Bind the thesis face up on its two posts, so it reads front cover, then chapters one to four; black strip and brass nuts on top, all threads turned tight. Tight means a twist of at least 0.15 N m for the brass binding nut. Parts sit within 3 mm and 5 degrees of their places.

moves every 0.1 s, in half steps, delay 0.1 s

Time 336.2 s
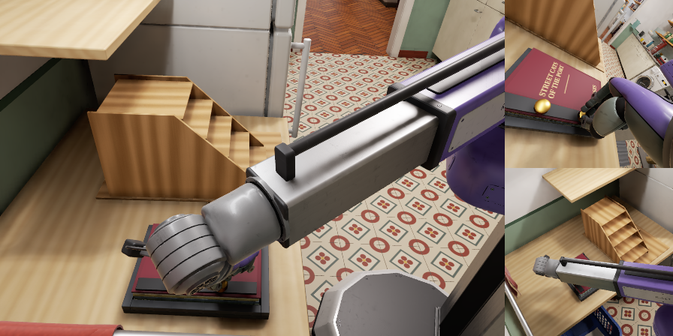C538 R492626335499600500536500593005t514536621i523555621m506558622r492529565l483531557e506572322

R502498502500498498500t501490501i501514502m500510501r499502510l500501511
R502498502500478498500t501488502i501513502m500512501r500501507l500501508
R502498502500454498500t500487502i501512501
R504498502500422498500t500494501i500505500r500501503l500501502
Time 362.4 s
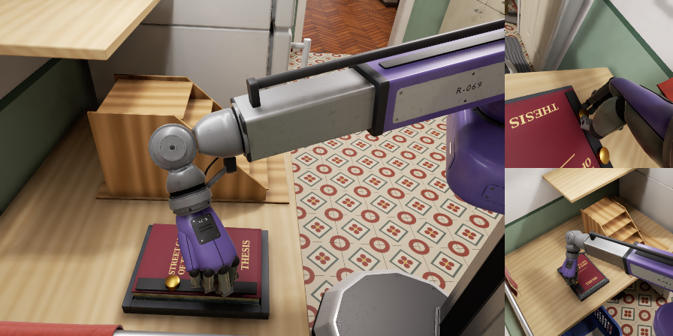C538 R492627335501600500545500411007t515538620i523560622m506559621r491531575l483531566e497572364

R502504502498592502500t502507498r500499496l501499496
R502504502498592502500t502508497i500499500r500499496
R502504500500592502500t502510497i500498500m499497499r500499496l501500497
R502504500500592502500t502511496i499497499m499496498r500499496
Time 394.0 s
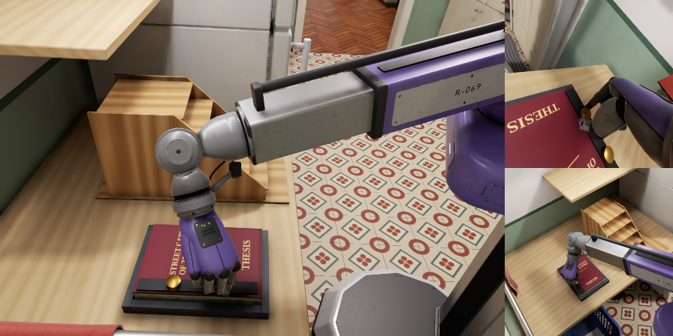C538 R492629335500600500548500412001t515531622i517563622m507532575r492529569l484530559e499574365

R502496502500532500500m500500497r500500496l500501499
R502496502500544500500
R502496502500544502500
R502496500500538502500t508533483m500501498r500500497l500501500
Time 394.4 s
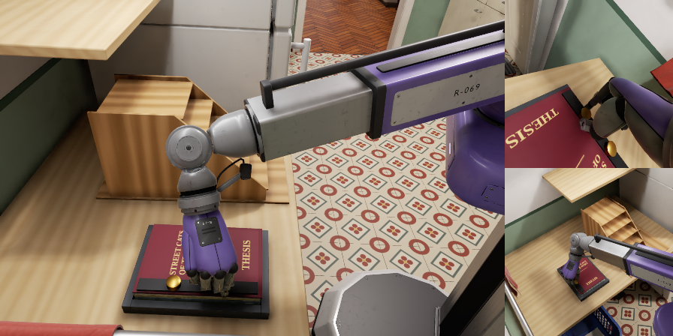C538 R492629335501600500530500405000t513532621i517562622m507532572r492528566l483530557e504574367

R502496500500524502500
R500496500500512500500
Rt512533483i505467486
hold
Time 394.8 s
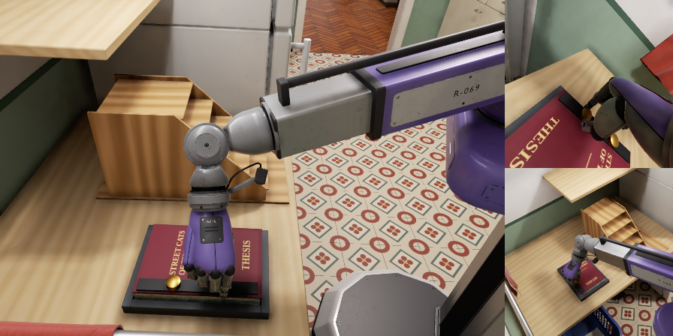C538 R492629335500600500512500401000t510532621i517562622m507533570r492528564l483531557e509574369

R502496502
Rt513533482
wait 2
Rt514533482i506468486
hold
R500494502
R500494504
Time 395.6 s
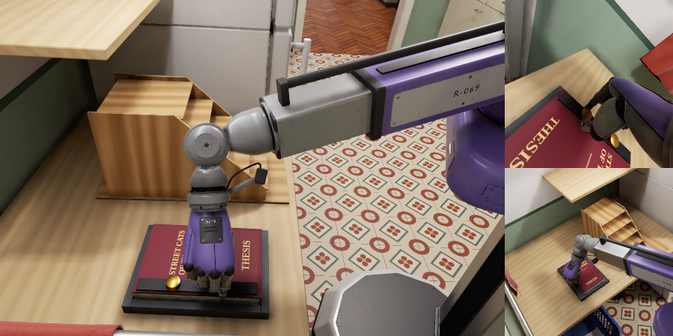C538 R492629335500600500512500401001t511532621i516562622m507533570r492528564l483531557e509574369

R502494504t515534482i506469487
hold
R502494502
hold
R502494502500504500500
R502496502500514500500
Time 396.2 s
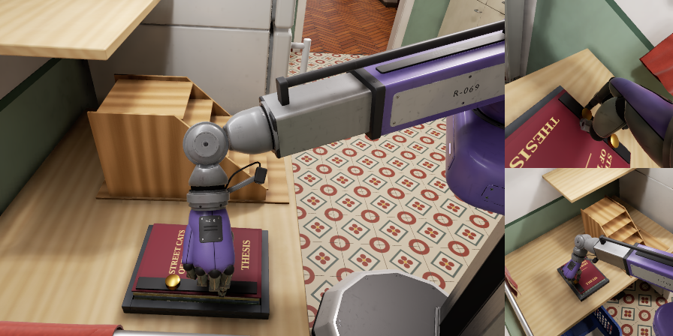C538 R492629335500600500512500401001t513531622i516562622m507533570r492528564l483531557e509574369

R502496502500524502500
R502496502500530502500
R502494502500530500500
R502494502498520500500
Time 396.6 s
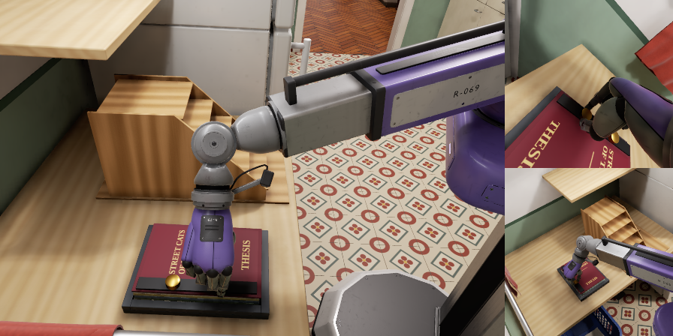C538 R492629335500600500500500400001t513531622i516562622m507533570r492528564l483531557e512573370

hold
hold
hold
hold
R502496502500512500500
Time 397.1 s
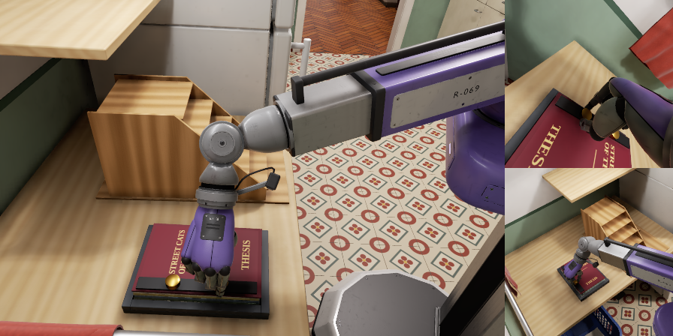C538 R492629335500600500492500400001t513531622i516562622m507533570r492528564l483531557e515573370

R502496502500524500500t514535481
R502496502500532500500
R502494502500532500500
R502494502500522500500
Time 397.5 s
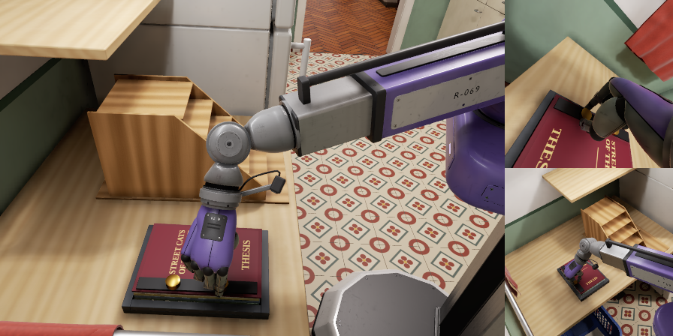C538 R492629335500600500480500402001t513531622i516562622m507533570r492528564l483531557e518573370

hold
hold
R500496502t504530484
hold
hold
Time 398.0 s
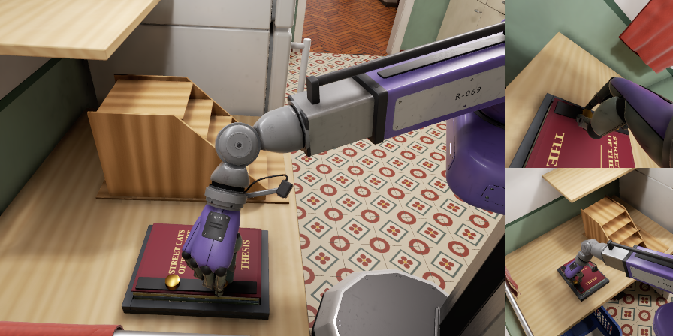C538 R492629335500600500471500404000t522533621i516562622m507533570r492528564l483531557e520573370

R500496502500512500500t503531484
R500496502500522500500
R500496502500530502500
R498496502500532502500
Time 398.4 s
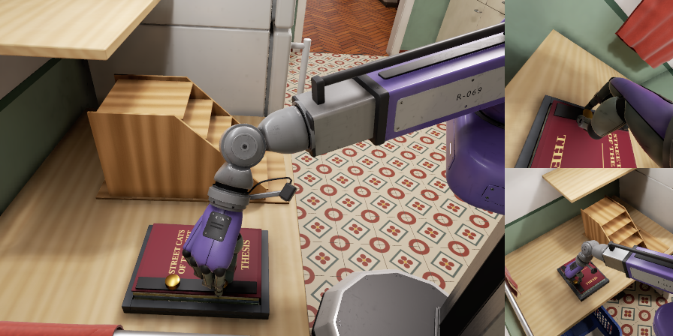C538 R492629335500600500463500407000t520533621i516562622m507533570r492528564l483531557e522573370

hold
R498496504498510500500t505532483i506468487
hold
hold
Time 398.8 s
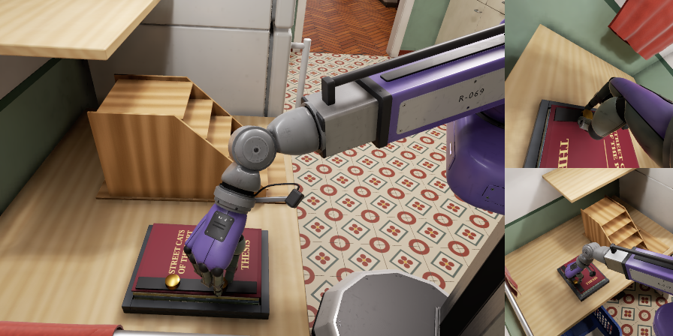C538 R493629335500600500452500412000t518532622i516562622m507533570r492528564l483531557e526573369

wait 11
Rt504528486i504472489
Rt502513496i501488497
Rt500499500i499500500r500499500
Ri499501500r499500500
Ri500501500r500501500
Rt499500499r500501500
